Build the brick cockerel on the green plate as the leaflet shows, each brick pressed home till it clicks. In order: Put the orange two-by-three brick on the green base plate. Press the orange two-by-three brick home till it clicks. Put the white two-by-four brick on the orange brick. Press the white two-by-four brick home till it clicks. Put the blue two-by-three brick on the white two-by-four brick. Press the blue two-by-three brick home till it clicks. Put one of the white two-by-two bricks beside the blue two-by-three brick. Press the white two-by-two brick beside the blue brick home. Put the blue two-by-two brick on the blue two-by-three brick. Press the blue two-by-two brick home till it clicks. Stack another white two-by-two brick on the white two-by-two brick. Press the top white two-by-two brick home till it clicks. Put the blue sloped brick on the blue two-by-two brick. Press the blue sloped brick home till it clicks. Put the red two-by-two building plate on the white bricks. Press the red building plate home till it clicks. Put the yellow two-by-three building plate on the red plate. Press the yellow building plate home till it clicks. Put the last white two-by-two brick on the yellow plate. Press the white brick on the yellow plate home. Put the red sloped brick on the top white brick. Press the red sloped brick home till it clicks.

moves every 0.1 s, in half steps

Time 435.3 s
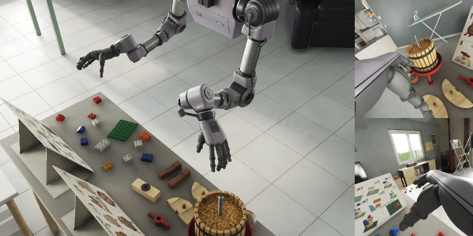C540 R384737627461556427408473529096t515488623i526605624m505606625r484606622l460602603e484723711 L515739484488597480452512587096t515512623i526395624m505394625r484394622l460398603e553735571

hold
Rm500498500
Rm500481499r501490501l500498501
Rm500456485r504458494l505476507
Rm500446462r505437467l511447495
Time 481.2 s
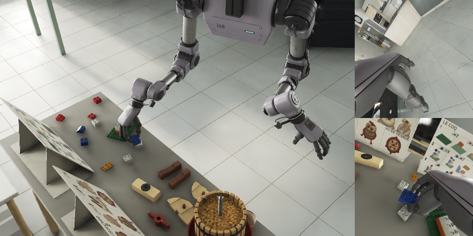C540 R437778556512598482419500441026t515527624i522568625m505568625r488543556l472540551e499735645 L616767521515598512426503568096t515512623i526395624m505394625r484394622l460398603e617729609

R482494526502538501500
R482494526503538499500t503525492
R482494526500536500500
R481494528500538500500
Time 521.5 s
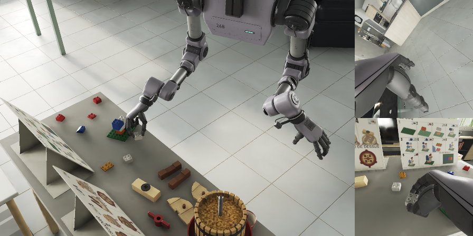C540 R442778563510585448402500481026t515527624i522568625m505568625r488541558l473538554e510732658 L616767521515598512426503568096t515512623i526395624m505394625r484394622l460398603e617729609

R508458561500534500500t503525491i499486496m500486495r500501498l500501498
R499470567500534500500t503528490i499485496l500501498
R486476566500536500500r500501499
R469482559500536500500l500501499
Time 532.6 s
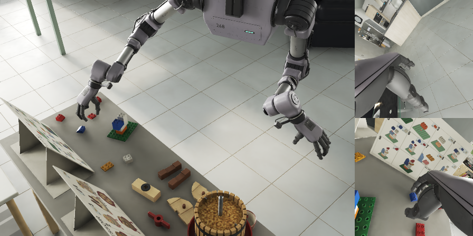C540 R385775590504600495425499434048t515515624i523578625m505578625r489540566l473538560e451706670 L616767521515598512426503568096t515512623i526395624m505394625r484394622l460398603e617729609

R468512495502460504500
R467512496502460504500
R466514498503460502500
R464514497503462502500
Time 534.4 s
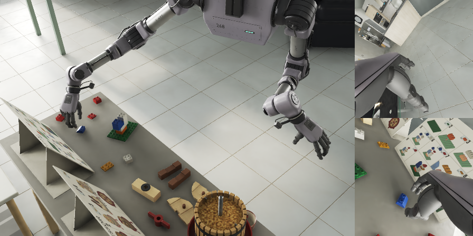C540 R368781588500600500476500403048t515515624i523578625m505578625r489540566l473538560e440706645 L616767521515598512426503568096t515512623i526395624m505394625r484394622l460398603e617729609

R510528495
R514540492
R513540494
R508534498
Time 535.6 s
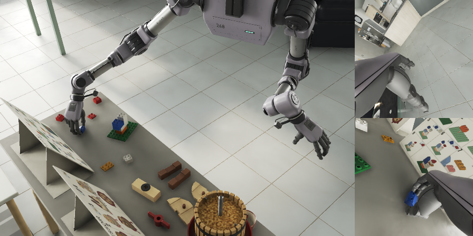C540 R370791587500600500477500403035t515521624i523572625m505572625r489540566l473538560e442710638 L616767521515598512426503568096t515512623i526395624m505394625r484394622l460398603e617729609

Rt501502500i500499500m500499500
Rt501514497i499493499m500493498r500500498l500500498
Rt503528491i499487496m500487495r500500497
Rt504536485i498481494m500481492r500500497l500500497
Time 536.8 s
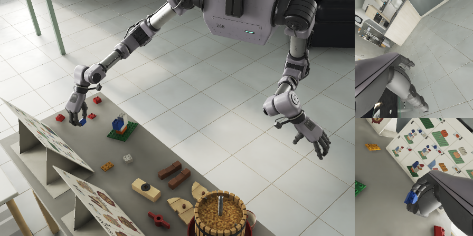C540 R374778586500600500452500412026t515527624i522568625m505568625r488541557l473539552e445708656 L616767521515598512426503568096t515512623i526395624m505394625r484394622l460398603e617729609

R529470494498538499500t503521494m500489496
R530476493500538500500t502520494i499489497r500501499l500501499
R532482494500538500500r500501500l500501499
R533482492498538499500
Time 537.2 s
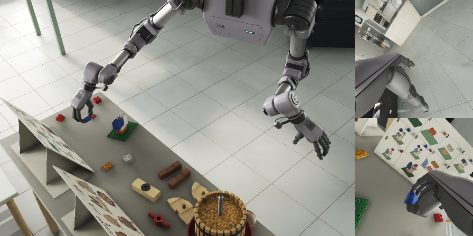C540 R381773585500600500430500429026t515526624i522568625m505567625r488543556l472540551e450709663 L616767521515598512426503568096t515512623i526395624m505394625r484394622l460398603e617729609

R532484494498536499500t503524492i499488496m500488495
R532486494500538500500t503525491i499487496m500487495
R530488493500538500500t503526491
R533490492500538500500t503527490i499486496m500487495
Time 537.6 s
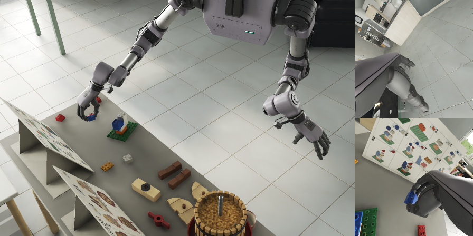C540 R388770583500600500413500451026t515527624i522568625m505567625r488543556l472540551e456714663 L616767521515598512426503568096t515512623i526395624m505394625r484394622l460398603e617729609

R533490492500536500500t503528490
R532492494500536500500
R532492494500538500500
R535492493500536500500t503526491
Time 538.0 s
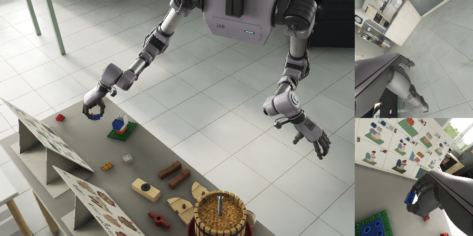C540 R395768582500600499403499476026t515527624i522568625m505567625r488543556l472540551e463721658 L616767521515598512426503568096t515512623i526395624m505394625r484394622l460398603e617729609

R535494493501536498500
R536494491501536498500
R537494492500536500500t503525492i499487497m500488496
R540492492500538500500
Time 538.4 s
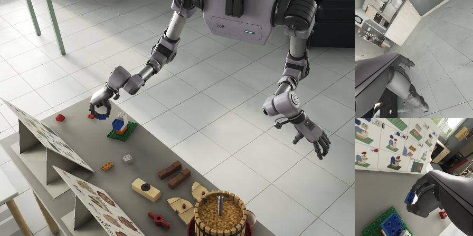C540 R403767580500600499400500502026t515527624i522568625m505568625r488543556l472540551e472728649 L616767521515598512426503568096t515512623i526395624m505394625r484394622l460398603e617729609

R540494492501536498500
R541492490501536498500t503524492i499487496
R543494491502534501500t503523493m500488496
R543496491502530501500t503522493i499488497m500489496
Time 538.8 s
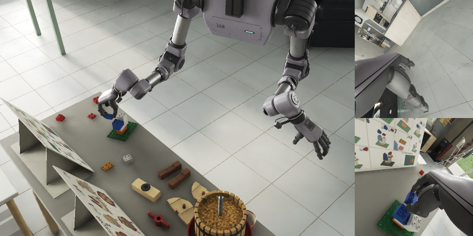C540 R411765578499600499404500528026t515526624i522567625m505567625r488543556l472540551e482734638 L616767521515598512426503568096t515512623i526395624m505394625r484394622l460398603e617729609

R540502492501526498500i499489497
R526508495501516498500t503522493
R511516497500506500500
R504514500
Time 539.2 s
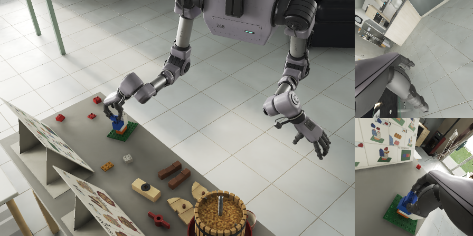C540 R416767577500600500407500538026t515526624i522568625m505567625r488543556l472540551e488735632 L616767521515598512426503568096t515512623i526395624m505394625r484394622l460398603e617729609

R504510500
hold
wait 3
R501502498500498500500
R502504497499496502500
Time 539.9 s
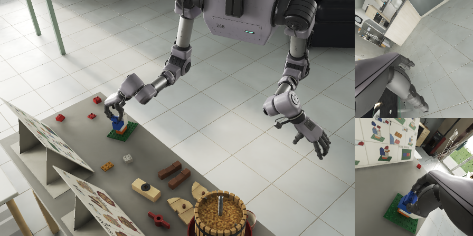C540 R417768577500600500407500537026t515526624i522568625m505567625r488543556l472540551e489735633 L616767521515598512426503568096t515512623i526395624m505394625r484394622l460398603e617729609

R502506497499496502500
R503506499499496502500
hold
R500500500
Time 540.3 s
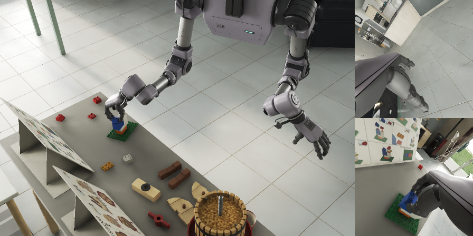C540 R417769577499600499406499534026t515526624i522568625m505567625r488543556l472540551e490736633 L616767521515598512426503568096t515512623i526395624m505394625r484394622l460398603e617729609

hold
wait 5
R502500501499500502500
R501502503
hold
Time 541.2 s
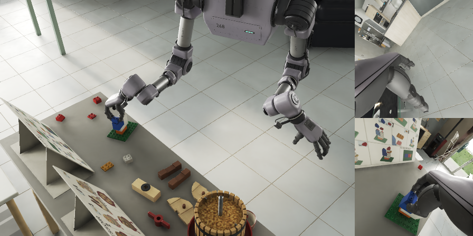C540 R417769577498600498406499535026t515526624i522568625m505567625r488543556l472540551e490736634 L616767521515598512426503568096t515512623i526395624m505394625r484394622l460398603e617729609

R499504502
hold
R499502502
R499502502
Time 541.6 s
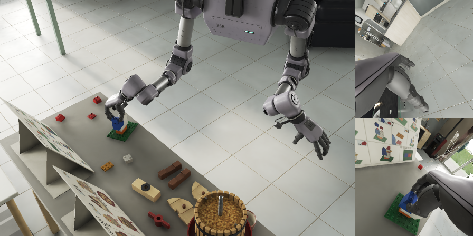C540 R417770577498600498406499535026t515526624i522568625m505567625r488543556l472540551e490736634 L616767521515598512426503568096t515512623i526395624m505394625r484394622l460398603e617729609

R499504502
R502506501
R502504501
hold
Rt501523493i499488497
hold
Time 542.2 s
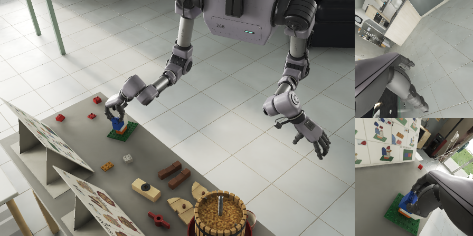C540 R417770577498600498406498535026t515527624i522568625m505567625r488543556l472540551e490736634 L616767521515598512426503568096t515512623i526395624m505394625r484394622l460398603e617729609

hold
R500502500
R500500500t501517495i499491497m500492497
Rt500506499i500497499m500497499
R500498500t500499500i500501500m500501500
hold
R500500500i500501500m500501500
Rt500500499i500501500
Rt500498500i500503500m500503500
Rt500493500i501506500m500506500r500499503l500499502
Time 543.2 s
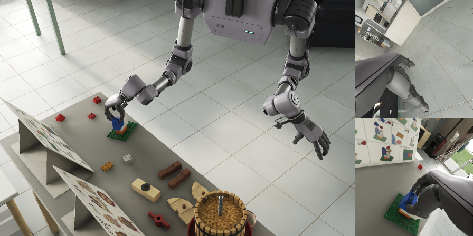C540 R417770578498600498406499535032t515524624i523571625m505570625r488543556l472540551e490736634 L616767521515598512426503568096t515512623i526395624m505394625r484394622l460398603e617729609

Rt500490500i501508500m500509500r500499505l500499504
Rt500492500i501507500m500507500r500499505l500499505
Rr500499505l500499505
Rr500499505l500499504
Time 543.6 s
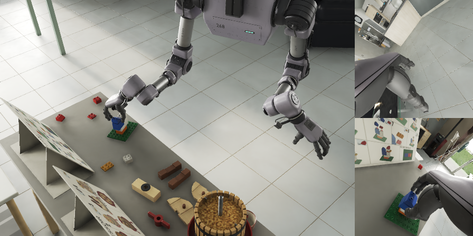C540 R417770578498600498406499535050t515514624i523579625m505579625r488541562l473539556e490736634 L616767521515598512426503568096t515512623i526395624m505394625r484394622l460398603e617729609

Rr500499504l500499503
hold
R500496500
R498484499503496499500l500500501
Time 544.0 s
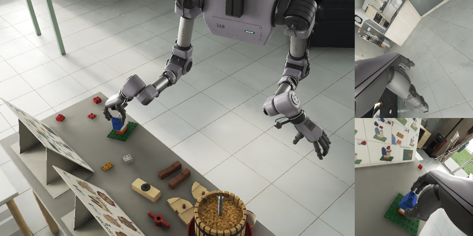C540 R417770578498600498406499535051t515514624i523580625m505579625r489541566l473538559e490736634 L616767521515598512426503568096t515512623i526395624m505394625r484394622l460398603e617729609

R495472497507490497500
R489466495512484496500
R480470495516480493500
R473480495516478493500
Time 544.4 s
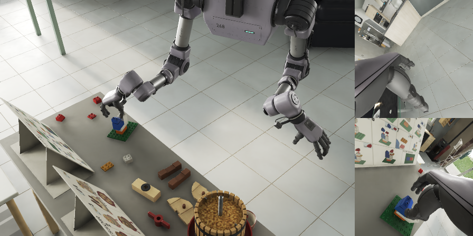C540 R415764577501600506403499524051t515514624i523580625m505579625r489541566l473538560e486735632 L616767521515598512426503568096t515512623i526395624m505394625r484394622l460398603e617729609

R468492499516480493500
R471504501512486496500
R479512504507490497500
R491514504503494499500
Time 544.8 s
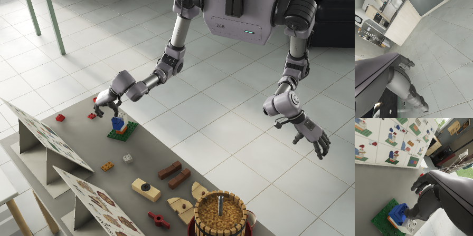C540 R409763577503599515401501513051t515514624i523580625m505579625r489541566l473538560e480733631 L616767521515598512426503568096t515512623i526395624m505394625r484394622l460398603e617729609

R500516504
R504518505502500501500
R508520507
R510524511502500501500
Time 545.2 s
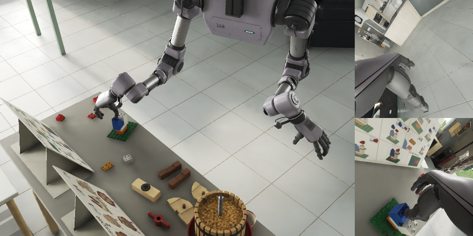C540 R409766578503599516401501512052t515512624i523580625m505579625r489541566l473538560e481734632 L616767521515598512426503568096t515512623i526395624m505394625r484394622l460398603e617729609

R511530513502500504500
R512534514t500502501
R515536514
Rt502502501
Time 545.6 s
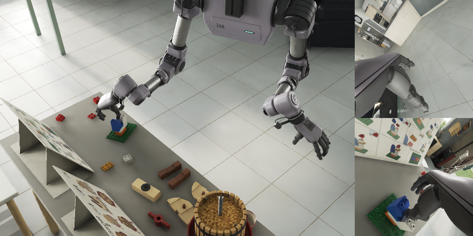C540 R411771580503599517401500512050t514514624i523580625m505579625r489541566l473538560e483734634 L616767521515598512426503568096t515512623i526395624m505394625r484394622l460398603e617729609

Rt502501501
Rt501500500
hold
hold
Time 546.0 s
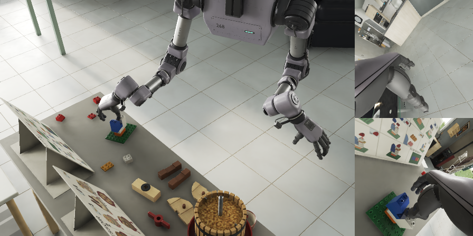C540 R411771580501599517401499512050t515515625i523580625m505579625r489541566l473538560e483734634 L616767521515598512426503568096t515512623i526395624m505394625r484394622l460398603e617729609

Rt500499500
Rt500501500i500498500m500499500
R502500501t500504500m500498500l500500499
R502500501499500497500t500501500i500499500m500499500l500499500
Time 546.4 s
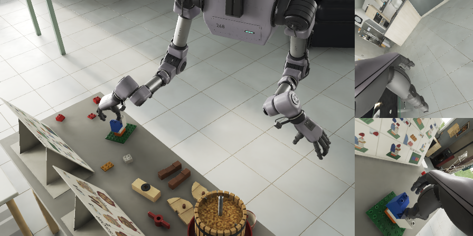C540 R411771580501599517401499512048t515516625i523578625m505578625r489541566l473538559e484734634 L616767521515598512426503568096t515512623i526395624m505394625r484394622l460398603e617729609

R501490498498500496500l500499500
R497478493t500498500i500501500m500502500l500500501
R484468476t500498500l500501500
R474466458i500501500
